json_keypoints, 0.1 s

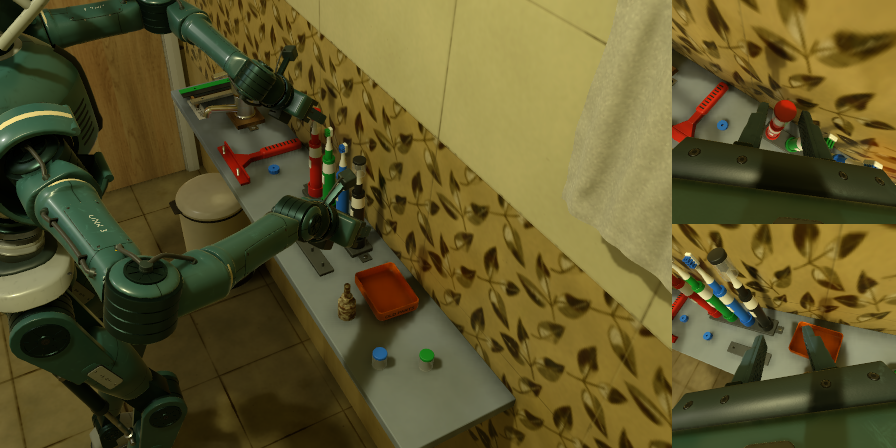R 502 -336 199, 68 36 -64, 45 -89 -1, 47. L 582 -24 233, 68 24 -70, 34 -94 0, 40. Camera 48 -1097 1003, 36 65 -67, 88 -48 0
{"right": {"points": [420.0, -378.2, 275.4, 486.9, -305.9, 199.2, 517.1, -365.3, 198.4]}, "left": {"points": [500.8, -53.3, 316.3, 591.9, -52.0, 232.7, 571.8, 4.1, 232.9]}}

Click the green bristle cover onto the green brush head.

{"right": {"points": [428.2, -425.4, 259.4, 499.4, -357.3, 183.2, 525.9, -418.5, 182.4]}, "left": {"points": [475.0, -56.2, 340.3, 566.1, -56.4, 256.7, 547.0, 0.0, 256.9]}}
